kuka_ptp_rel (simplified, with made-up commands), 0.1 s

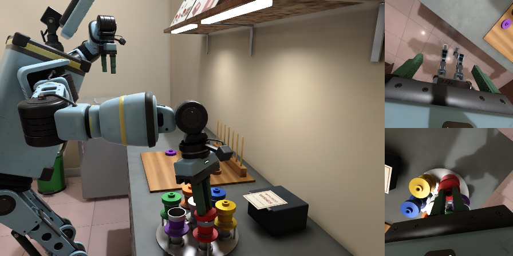R joints 126 111 -98 82 -102 84 -141, 235 -784 116, 8 -18 -98, -93 -38 0, 16. L joints 132 30 -65 113 120 -113 93, 348 114 364, 0 0 -100, 0 -100 0, 110. Torso joints 436. Base. Camera -129 -1251 456, 56 79 -26, 82 -57 1

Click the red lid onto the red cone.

R: PTP_REL {A1 -0.18, A2 -1.63, A3 -0.20, A4 -3.31, A5 1.97, A6 1.34, A7 -1.78}
R: GRIP(0.2)
